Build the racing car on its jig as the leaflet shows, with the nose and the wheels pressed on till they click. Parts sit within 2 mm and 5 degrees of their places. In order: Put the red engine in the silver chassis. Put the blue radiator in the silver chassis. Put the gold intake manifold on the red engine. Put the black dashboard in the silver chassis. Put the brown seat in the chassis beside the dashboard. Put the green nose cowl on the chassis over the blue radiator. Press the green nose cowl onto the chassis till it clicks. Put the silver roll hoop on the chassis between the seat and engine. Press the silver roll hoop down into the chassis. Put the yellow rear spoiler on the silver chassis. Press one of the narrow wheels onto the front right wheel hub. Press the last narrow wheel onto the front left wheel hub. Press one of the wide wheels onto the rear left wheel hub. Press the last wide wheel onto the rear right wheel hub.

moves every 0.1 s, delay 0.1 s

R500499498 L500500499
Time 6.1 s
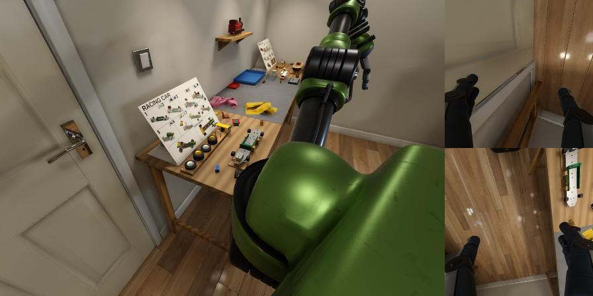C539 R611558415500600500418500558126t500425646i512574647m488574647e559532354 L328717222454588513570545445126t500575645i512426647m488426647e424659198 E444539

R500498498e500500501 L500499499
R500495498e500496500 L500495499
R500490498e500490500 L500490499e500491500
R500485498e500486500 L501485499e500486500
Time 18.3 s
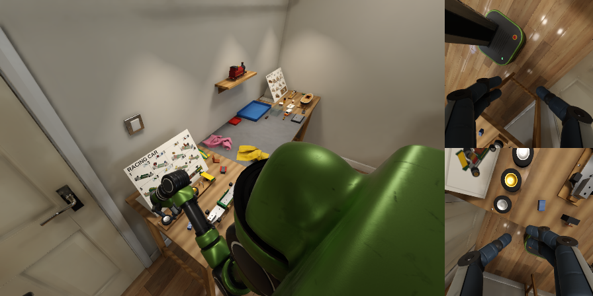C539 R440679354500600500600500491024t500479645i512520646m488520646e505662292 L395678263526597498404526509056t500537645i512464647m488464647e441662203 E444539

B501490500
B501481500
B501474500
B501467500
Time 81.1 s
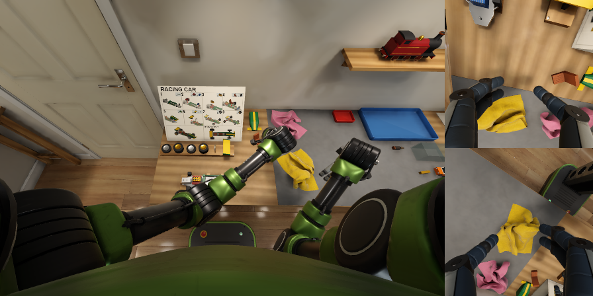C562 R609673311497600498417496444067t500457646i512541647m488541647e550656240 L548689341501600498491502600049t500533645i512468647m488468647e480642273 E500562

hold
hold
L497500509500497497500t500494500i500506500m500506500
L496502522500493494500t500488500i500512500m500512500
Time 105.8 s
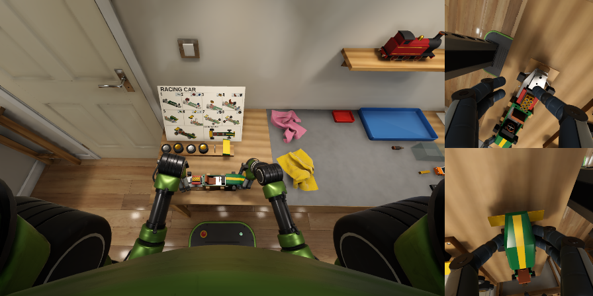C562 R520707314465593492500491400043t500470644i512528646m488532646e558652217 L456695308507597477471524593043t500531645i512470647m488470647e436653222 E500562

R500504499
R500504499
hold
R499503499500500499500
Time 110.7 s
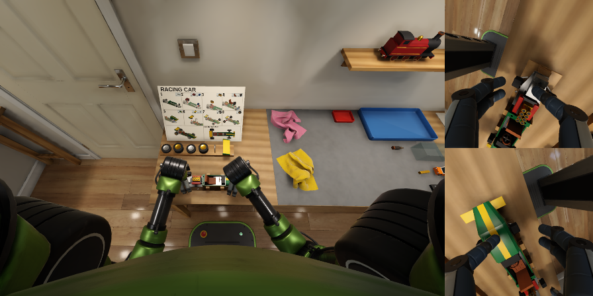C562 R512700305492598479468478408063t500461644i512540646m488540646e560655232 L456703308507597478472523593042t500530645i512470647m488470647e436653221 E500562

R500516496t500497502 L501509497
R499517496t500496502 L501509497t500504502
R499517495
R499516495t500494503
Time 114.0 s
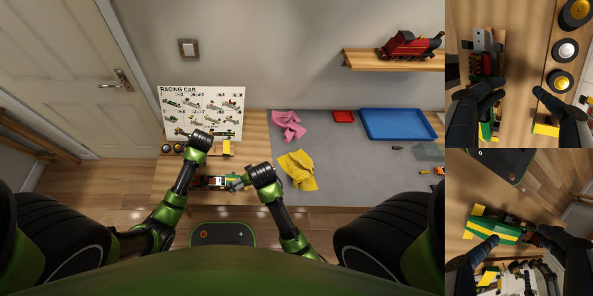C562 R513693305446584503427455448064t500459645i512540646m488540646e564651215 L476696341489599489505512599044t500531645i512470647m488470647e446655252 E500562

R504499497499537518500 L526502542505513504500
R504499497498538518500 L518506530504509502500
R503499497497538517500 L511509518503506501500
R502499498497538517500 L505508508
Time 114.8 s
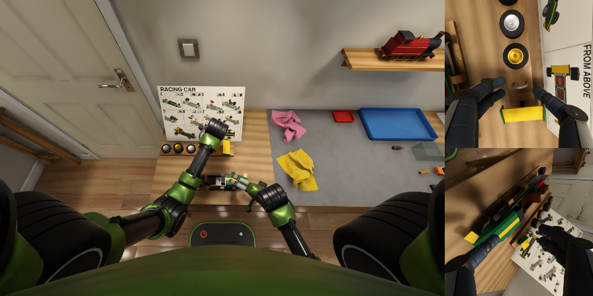C562 R516692305443560556440423521064t500459645i512540646m488540646e572643199 L488700359483598499524505597044t500531645i512470647m488470647e453652267 E500562

R501499499494539516500
R501499499493539516500
R501498499493539516500
R501498499492540516500
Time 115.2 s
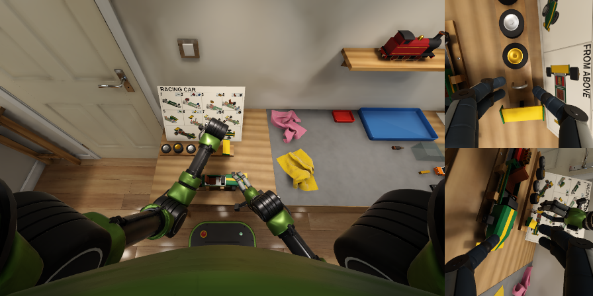C562 R517692305464555575474417549064t500459645i512540646m488540646e581641201 L488700359483599499524505597044t500531645i512470647m488470647e453652267 E500562

R500498499492540515500
R500498500491539515500
R500498501491539515500
R501498501490539514500
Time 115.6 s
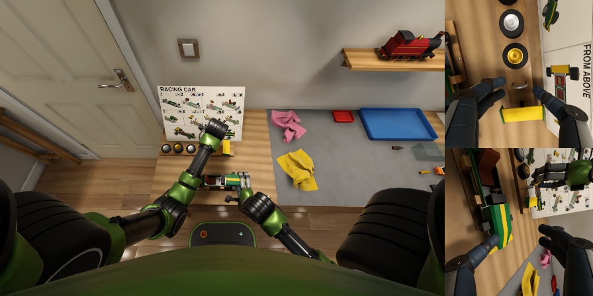C562 R517691306492559581517421559064t500459645i512540646m488540646e584643209 L488700359483599499524505597044t500531645i512470647m488470647e453652267 E500562

R501497501490539514500
R501497501489538514500
R501497501489538514500
R502498501488538513500
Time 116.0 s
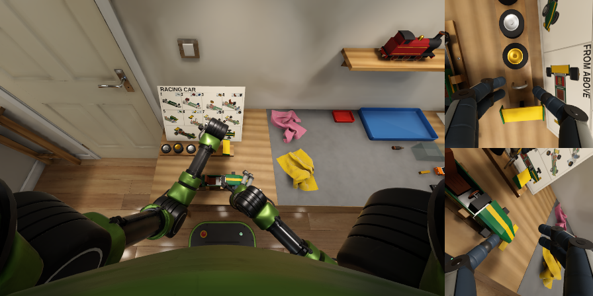C562 R519691306518569570557435550064t500459645i512540646m488540646e580647215 L488700359483599499524505597044t500531645i512470647m488470647e453652266 E500562

R502498502487537513500
R502497503487537512500
R502497503487537512500
R503497503487536512500
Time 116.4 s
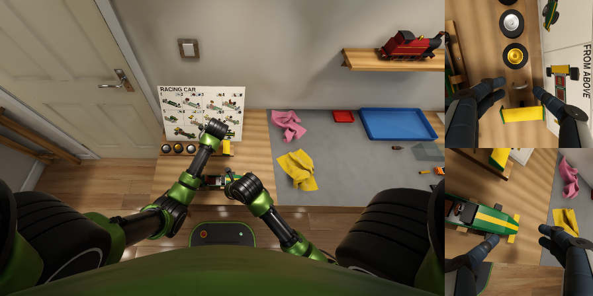C562 R520691307533583546584452525064t500459645i512540646m488540646e571651220 L488700359483599499524505597044t500531645i512470647m488470647e453652266 E500562

R504498503486536512500
R504498503486536512500
R504499503485535511500
R504499503485534511500
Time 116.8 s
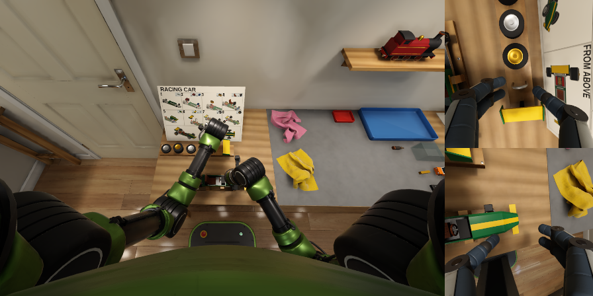C562 R521690307533593515594468490064t500459645i512540646m488540646e563654225 L488700359483599499524505597044t500531645i512470647m488470647e453652266 E500562

R504500503485533511500
R504501502486531510500
R503503501487527508500
R502505500490521506500
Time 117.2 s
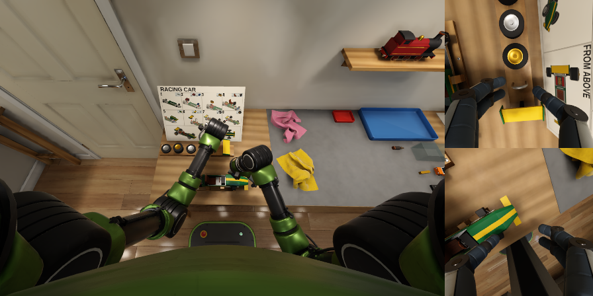C562 R523690308520597486587476457064t500459645i512540646m488540646e557655230 L488700359483599499524505597044t500531645i512470647m488470647e453652266 E500562

R501507500493514505500
R500506499496508503500
hold
hold
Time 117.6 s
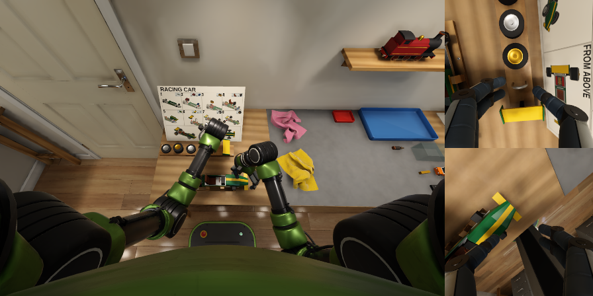C562 R523693308509596472578476442064t500459645i512540646m488540646e555655232 L488700359483599499524505597044t500531645i512470647m488470647e453652266 E500562

hold
L500508499t500503500i500496500m500496500
L500516498
L500521498t500503500
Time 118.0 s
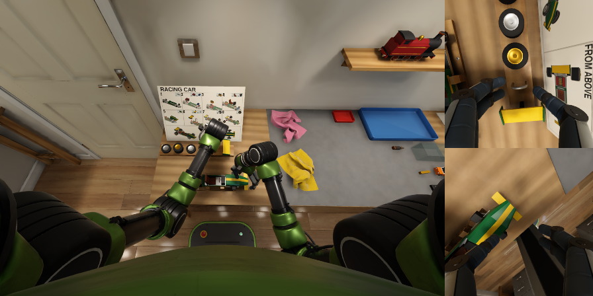C562 R523693308508596472578476442064t500459645i512540646m488540646e555655232 L488701359483599499524505597046t500532645i512469647m488469647e453652266 E500562

L499520499
L499518499
L499515499
L500510499
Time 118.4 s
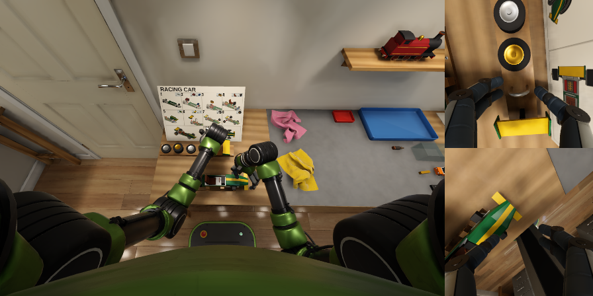C562 R523693308508596472578476442064t500459645i512540646m488540646e555655232 L488709359483599499524505597050t500534645i512467647m488467647e453652266 E500562

L500504499
hold
hold
Lt500491500m500509500
Lm500508501
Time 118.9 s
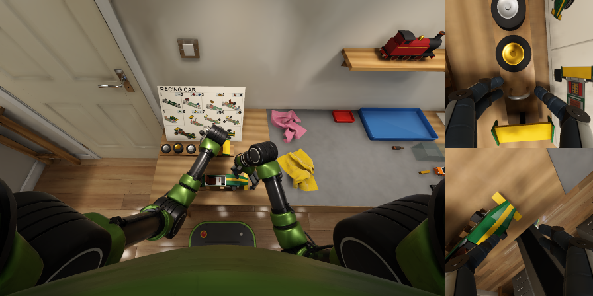C562 R523693308508596472578476442064t500459645i512540646m488540646e555655232 L488711359483599499524505597050t500534645i512467647m488467647e453652266 E500562

Lm500508501
Lm500508500
Lm500509499
Lt500498500m500510499
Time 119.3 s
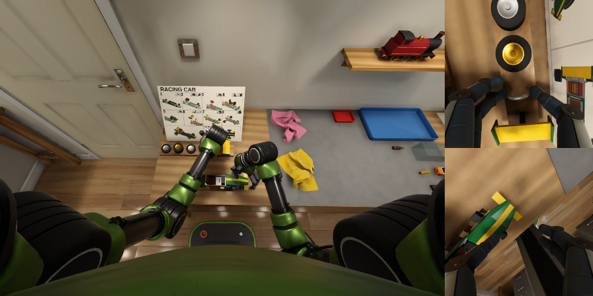C562 R523693308508596472578476442064t500459645i512540646m488540646e555655232 L488710359483599499524505597038t500527645i512467647m488476648e453652266 E500562

Lt500497500m500510499
Lt500495500m500510499
Lt500494499
Lt500492498
Lt500491497
hold
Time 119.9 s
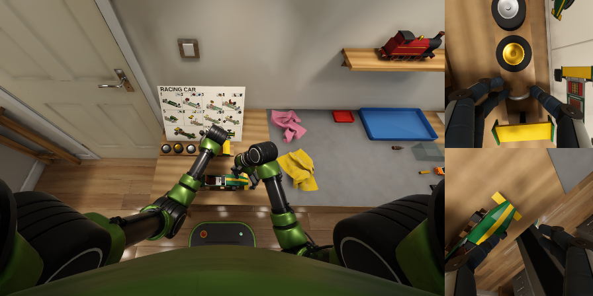C562 R523693308508596472578476442064t500459645i512540646m488540646e555655232 L488710359483599499524505597038t500527646i512467647m488477649e453652266 E500562

hold
R500506499 L500489499
R500513499 L499477498500499500500
R500516499 L498461493500497498500
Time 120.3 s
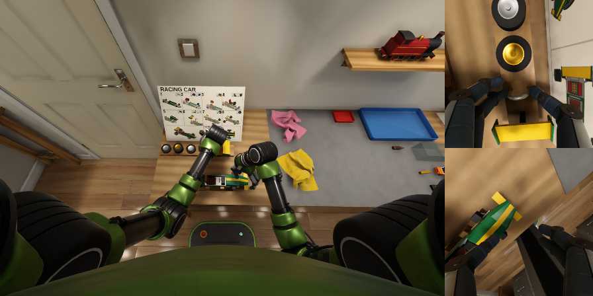C562 R523693308508596472578476442064t500459645i512540646m488540646e555655232 L488710359483599499524506597036t500525645i512467647m488476649e453652266 E500562

R500514499 L495452486499495497500
L491453471499494497500
L487459457498495497500
R499501499 L484473444498498499500
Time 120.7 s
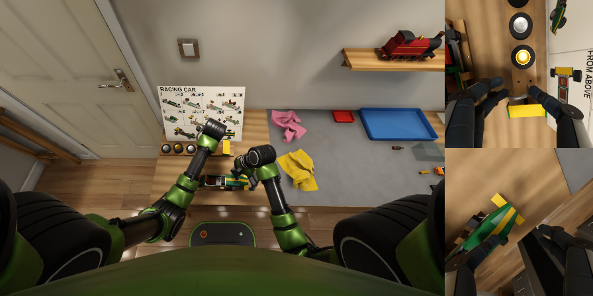C562 R523698307508596472578476442064t500459645i512540646m488540646e555655231 L486695354486599498519505598036t500525645i512467647m488476649e451653263 E500562

R499500499 L482485437497500501500
L482496434497501502500
L482502436498502503500
L484508443498503503500
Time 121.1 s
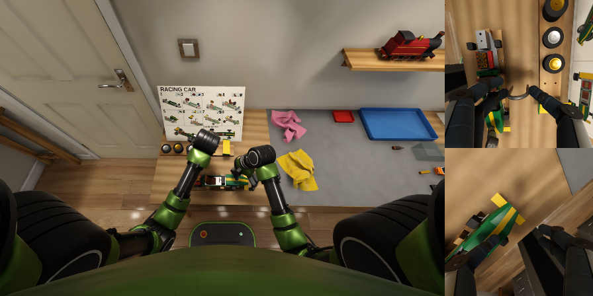C562 R523699308508596472578476442064t500459645i512540646m488540646e555655231 L480687334486599495518507598036t500525645i512467647m488476649e444656247 E500562

L487514453498503503500
L492519469498503503500
L496521482
L498515493
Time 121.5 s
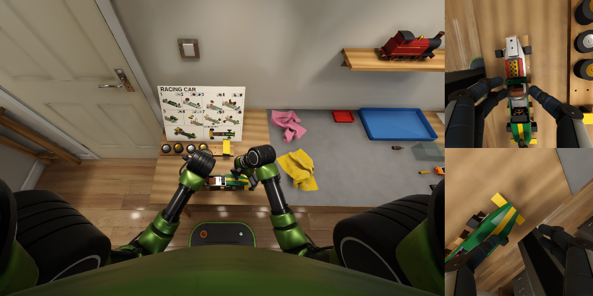C562 R523699308508596472578476442064t500459645i512540646m488540646e556655232 L475692317483598494521510597036t500525645i512467647m488476649e434655233 E500562

hold
hold
L500500499
hold
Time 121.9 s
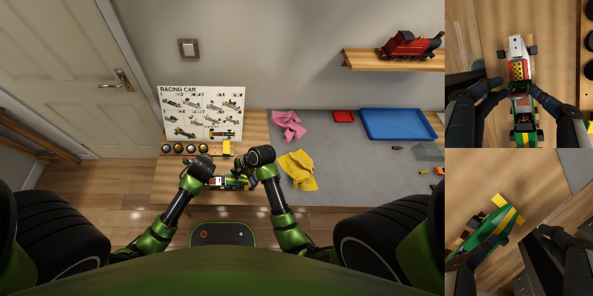C562 R523699308508596472578476442064t500459645i512540646m488540646e555655232 L474696315482598493522511597036t500525645i512467647m488476649e433654231 E500562

hold
L500501499500501499500
L500502499499502499500
L500502499498503498500
L499502500498503498500
hold
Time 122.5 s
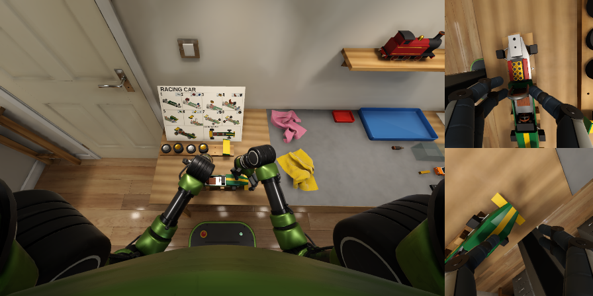C562 R523699308508596472578476442064t500459645i512540646m488540646e555655231 L474696315483598493524511596036t500525645i512467647m488476649e433654231 E500562

L500501499
hold
hold
L500500499
hold
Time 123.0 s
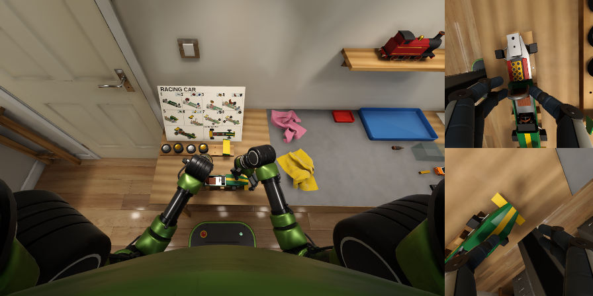C562 R523699308508596472578476442064t500459645i512540646m488540646e555655232 L474697315484598492526512596036t500525645i512467647m488476649e433654231 E500562

hold
L500500499500501500500
L500501499
L500502499
L500503499
L500504499
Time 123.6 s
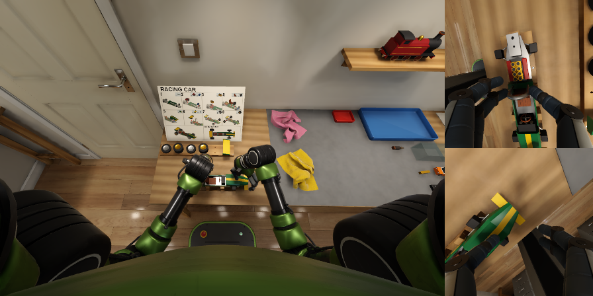C562 R523699308508596472578476442064t500459645i512540646m488540646e555655231 L474698315484598492527512596036t500525645i512467647m488476649e433654230 E500562

L500504499
hold
hold
L499501499t500501501
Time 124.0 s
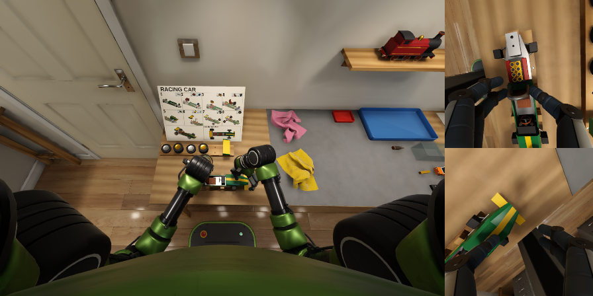C562 R523699308508596472578476442064t500459645i512540646m488540646e555655232 L474699315484598492527512596036t500525645i512467647m488476649e433654230 E500562

Lt500502501
Lt500502501
hold
Lt500497499
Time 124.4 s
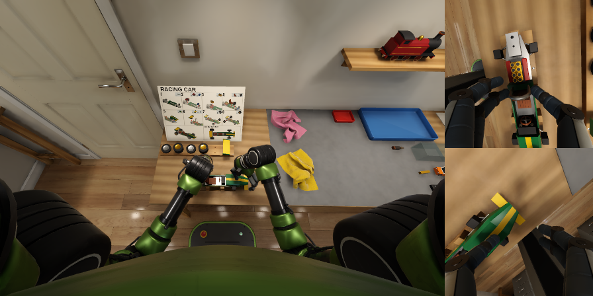C562 R523699308508596472578476442064t500459645i512540646m488540646e555655232 L474699315484598492527512596039t500528646i512467647m488478649e433654230 E500562

Lt500496499m500506498
R500500499 L500500500t500499500m500502500
L500499500t500501500i500499500m500499500
R500500498 Lt500503500i500497500m500498500
L500497499t500504500i500496500m500497499
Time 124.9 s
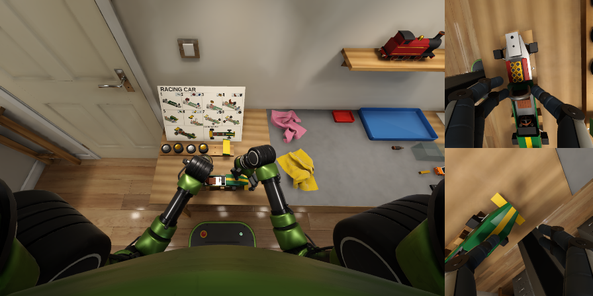C562 R523699308508596472578476442064t500459645i512540646m488540646e556655231 L474699315484598492527512596040t500529646i512466647m488477649e433654230 E500562

L500489499t500505500i500495500m500496499
L500480497m500490499
L500475489i500499500m500491499
L499477480t500500499i500503500m500494498
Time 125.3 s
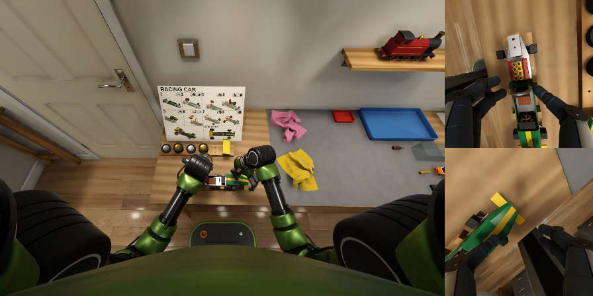C562 R523699308508596472578476442064t500459645i512540646m488540646e556655231 L474695314484598492527512596050t500534646i512462647m488471648e433654230 E500562

L498485476i500506500m500498499
L498493478m500500499
L499498486
Lm500501500
